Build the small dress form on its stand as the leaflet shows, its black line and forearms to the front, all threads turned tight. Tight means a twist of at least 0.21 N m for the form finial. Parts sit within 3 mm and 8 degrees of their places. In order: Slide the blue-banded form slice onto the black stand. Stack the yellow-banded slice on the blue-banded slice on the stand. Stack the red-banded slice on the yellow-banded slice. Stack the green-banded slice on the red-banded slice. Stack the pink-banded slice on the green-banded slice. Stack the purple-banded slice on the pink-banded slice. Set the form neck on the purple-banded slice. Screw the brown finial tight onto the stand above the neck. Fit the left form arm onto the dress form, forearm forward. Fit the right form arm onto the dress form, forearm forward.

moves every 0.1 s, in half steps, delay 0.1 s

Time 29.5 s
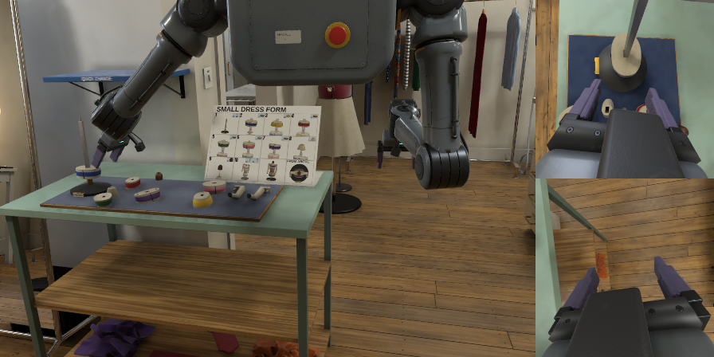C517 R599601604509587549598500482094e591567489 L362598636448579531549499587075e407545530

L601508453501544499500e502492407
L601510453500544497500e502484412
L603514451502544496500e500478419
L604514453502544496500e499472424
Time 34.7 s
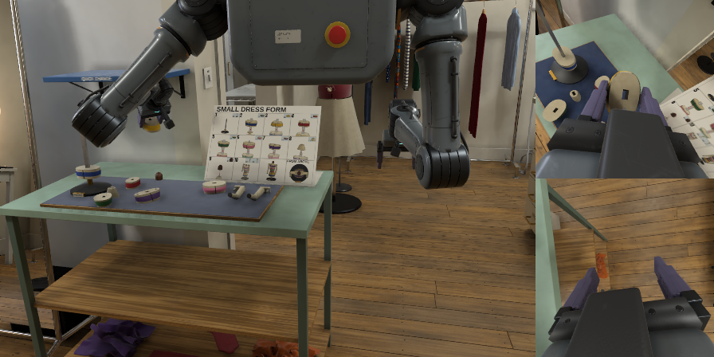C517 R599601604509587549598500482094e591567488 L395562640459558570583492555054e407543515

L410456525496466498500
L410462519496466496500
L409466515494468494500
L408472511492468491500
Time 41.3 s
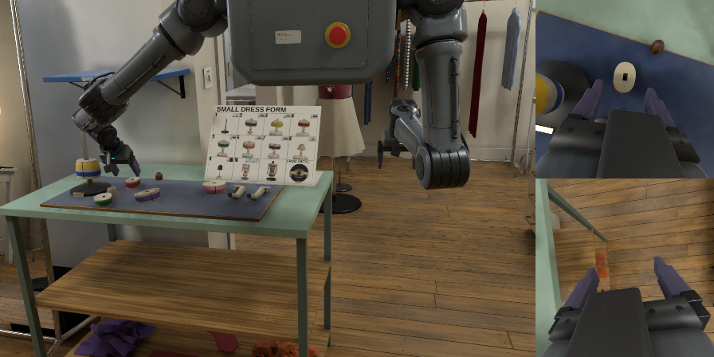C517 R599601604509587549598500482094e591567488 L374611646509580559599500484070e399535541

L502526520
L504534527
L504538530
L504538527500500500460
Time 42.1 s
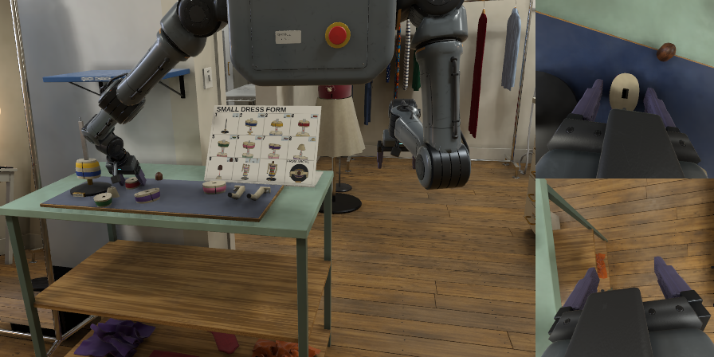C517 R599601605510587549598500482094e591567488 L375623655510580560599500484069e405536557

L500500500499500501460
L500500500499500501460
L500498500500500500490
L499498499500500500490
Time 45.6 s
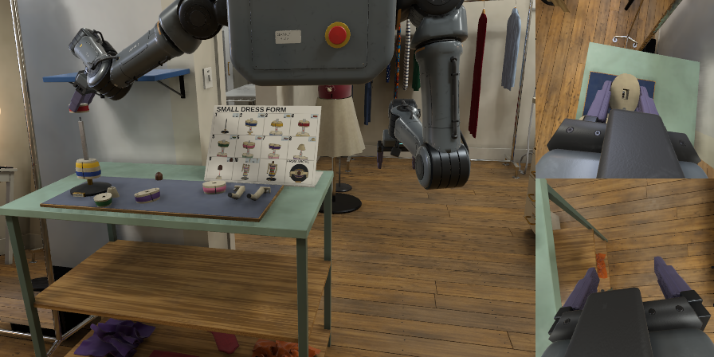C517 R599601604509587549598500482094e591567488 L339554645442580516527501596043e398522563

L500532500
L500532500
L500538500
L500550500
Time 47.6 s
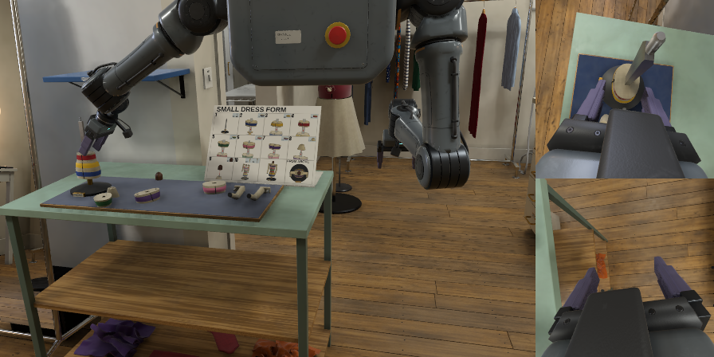C517 R599601605509587549598500482094e591567489 L347586641443580521535501593061e396529547

L537490443500542497500e497518395
L535512436500550497517e510524383
L533530427500558500500e518520372
L533548419500564500500e520502370
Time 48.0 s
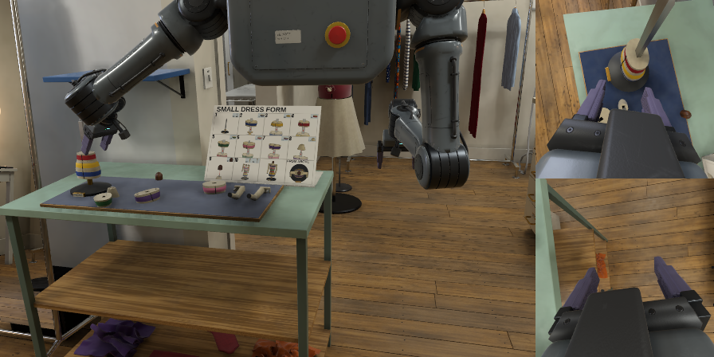C517 R599601605509587549598500482094e591567488 L354586629454580537563500578061e396532529

L533562416500566500500e518486380
L533572419503564500500e519482401
L531580423503560500500
L528572434501550499500
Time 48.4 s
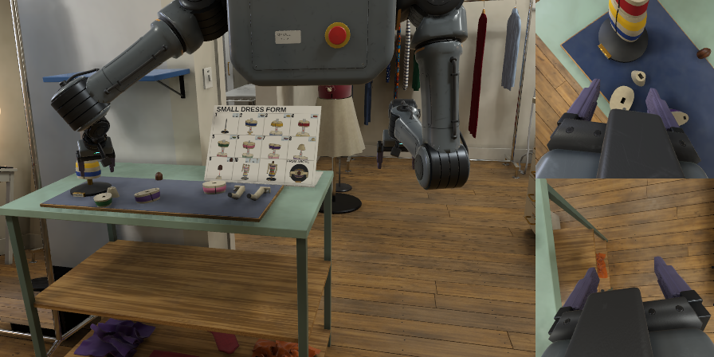C517 R599601604509587549598500482094e591567489 L362603608480580557594501533078e401530500

L521552455501534499500
L510532476500518500500
L504514490500508500500
hold
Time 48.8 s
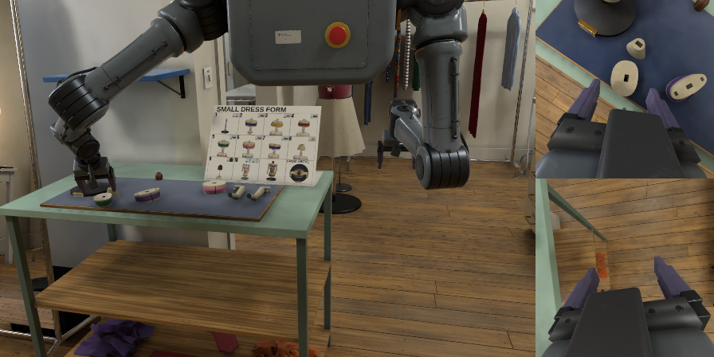C517 R599601604509587549598500482094e591567489 L365611602490580559599500517078e402529497

hold
hold
L498508504
L498516510
L497524520
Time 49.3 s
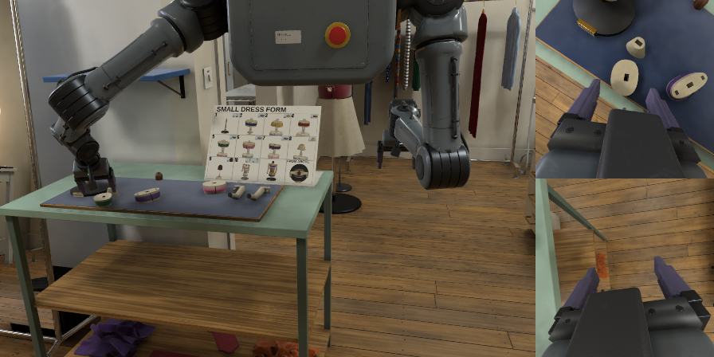C517 R599601604509587549598500482094e591567489 L364612602490580560599500516078e402529497

L495534527
L495538530
L495538527497500500460
L495528521497500500460
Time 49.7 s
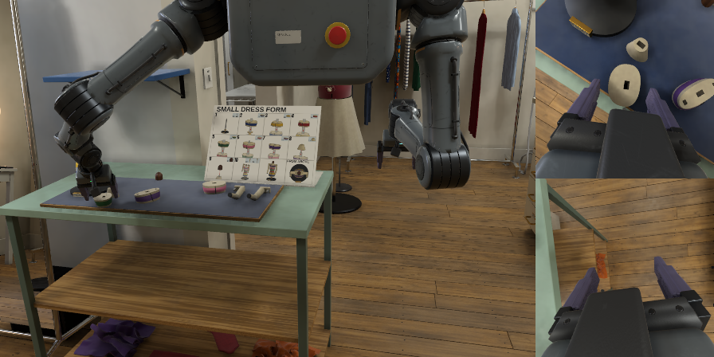C517 R599601604509587549598500482094e591567488 L363620608490580560599500516078e401534506

L497516514500500500460
L498508504
L500502500500500500460
L500500500500500500460
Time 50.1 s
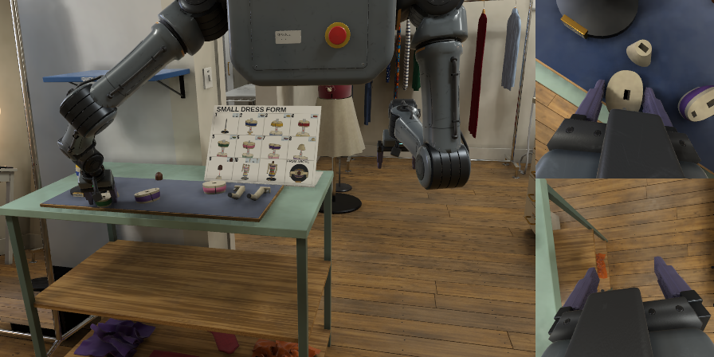C517 R599601605509587549598500482094e591567489 L363623610490580559599500516057e401535509

L500500500500500500490
L500500500500500500490
L500500500500500500490
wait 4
L503472506503496500500
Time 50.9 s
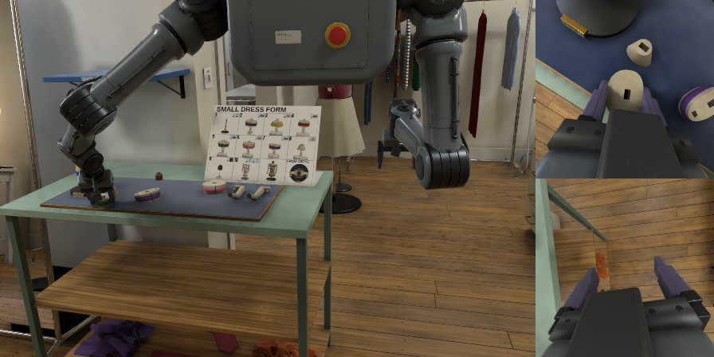C517 R599601604509587549598500482094e591567489 L363623610490580559599500516052e401535509

L504436516507492502500
L505392534515484505500
L507356554522474506500e511494465
L507350565525466509500e512504483
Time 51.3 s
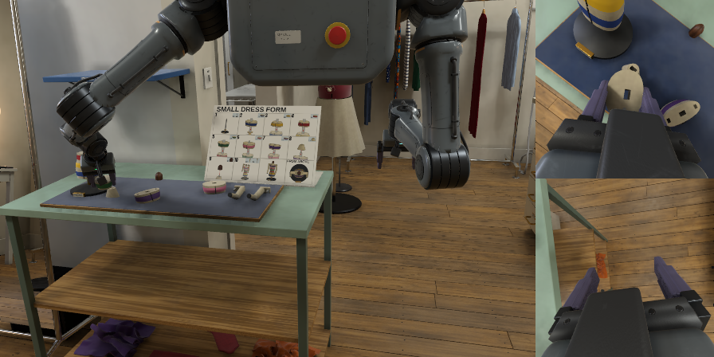C517 R599601604509587549598500482094e591567489 L364601617480573566596500529052e402533502

L500360569524460510500e513518507
L493374568520458509500e504522533
L486390561514458509500e492516552
L475402555508458506500e484510568
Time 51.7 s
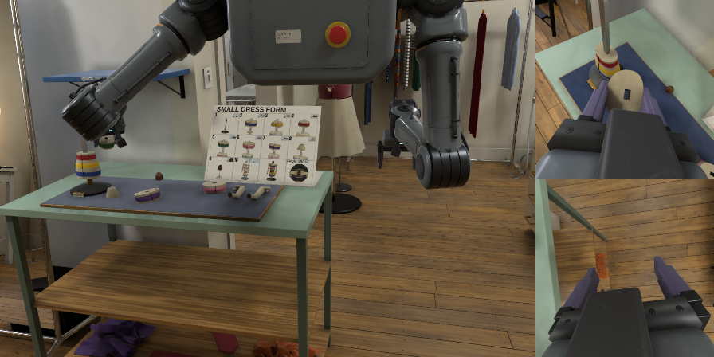C517 R599601604509587549598500482094e591567488 L364575630458562566584500554052e404536505

L468416547503458503500
L461428540497458497500
L454440533493458493500
L447454526490458487500
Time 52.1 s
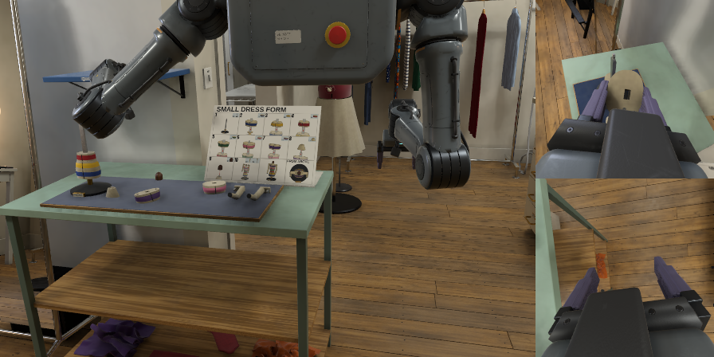C517 R599601604510587549598500482094e591567488 L356558640439561550563499578052e401539524

L442466520489458483500
L442480514488462479500
L443488510488466476500
L456496506492474480500
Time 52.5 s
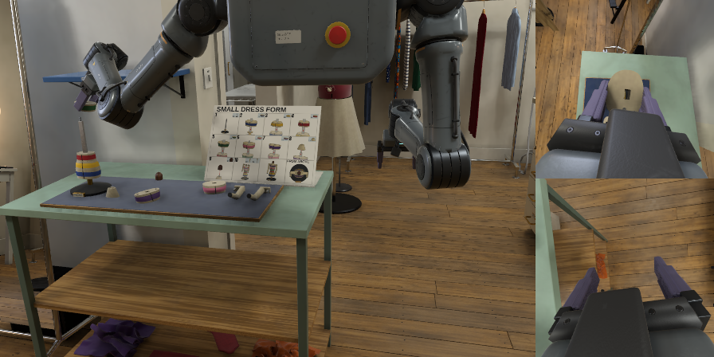C517 R599601605510587549598500482094e591567488 L343551644437574525537500593052e405539551

L472500502495484486500
L487504498497492491500
L497502500
hold
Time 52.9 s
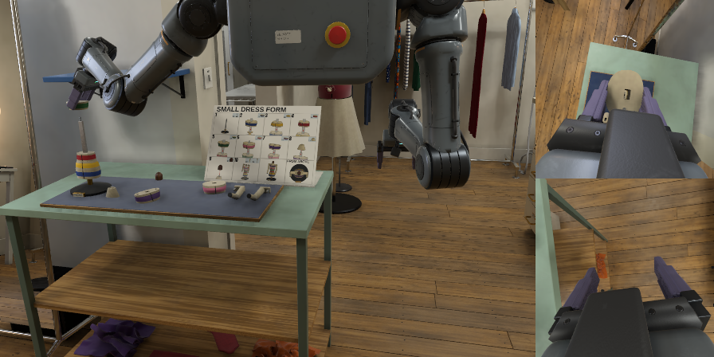C517 R599601604509587549598500482094e591567488 L338551645443580515526500597052e406533563

hold
L500510500
L499522499
L500532497
L500534500e493498487
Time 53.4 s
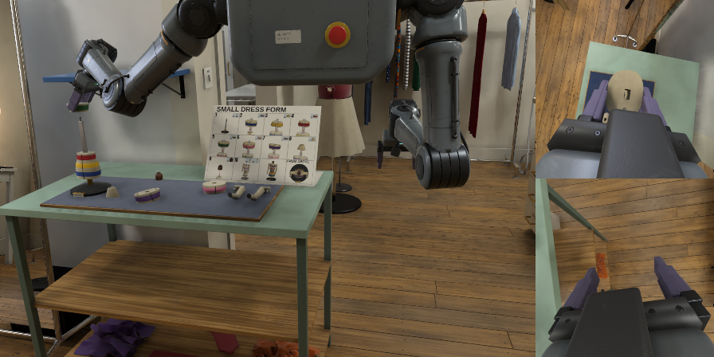C517 R599601604509587549598500482094e591567489 L338554645442580515526500597052e405534561

L500534500
L500532500
L501546501
L500560500
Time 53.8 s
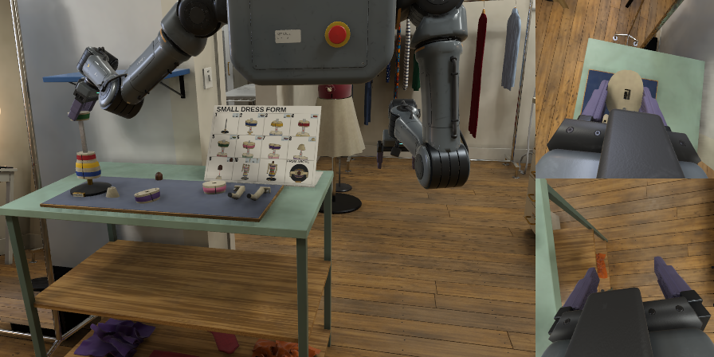C517 R599601605509587549598500482094e591567488 L338560645442580515526500597052e404534559

L500574500
L501586499
L501584499
L500572500501500501518
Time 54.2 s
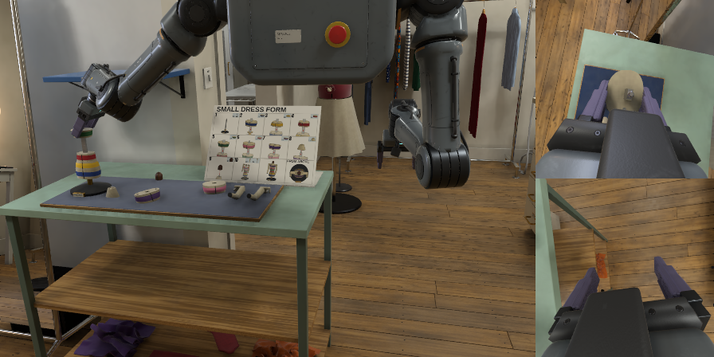C517 R599601604509587549598500482094e591567488 L338577645442580515526500597052e404535555

L500548500
L500526500500500500500
L500510500
hold
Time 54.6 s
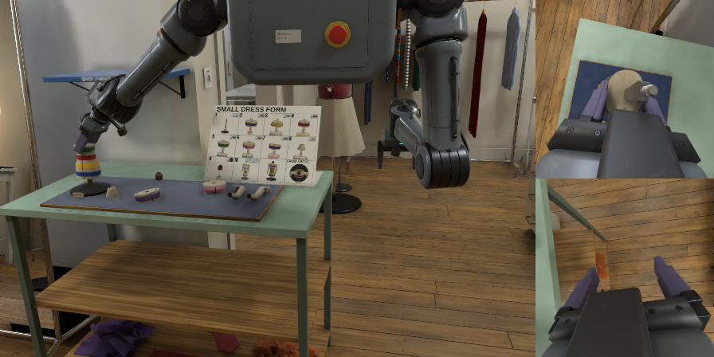C517 R599601604509587549598500482094e591567488 L338589645442580515525500597061e404536555

hold
hold
L500500500
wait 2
L509488497
L520470495
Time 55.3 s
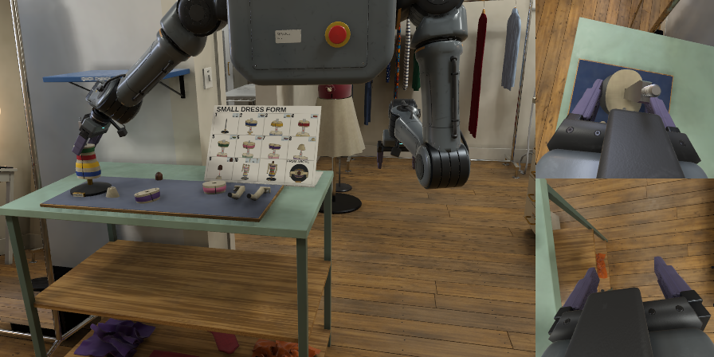C517 R599601604509587549598500482094e591567488 L339587645442580515526500597070e404536554

L536436494
L548402490
L548380490
L540378490
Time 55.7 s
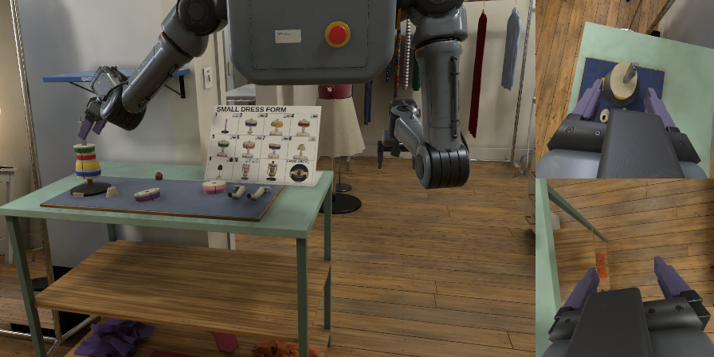C517 R599601604509587549598500482094e591567488 L347571643442580516526500597070e407540552

L528398492
L523424495e526504544
L516452496
L507474499
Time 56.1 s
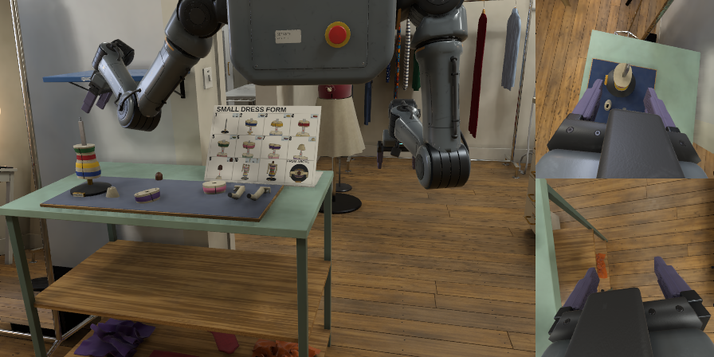C517 R599601605509587549598500482094e591567488 L353550641442580516526500597070e415544561

L504492499
hold
hold
L499498501
hold
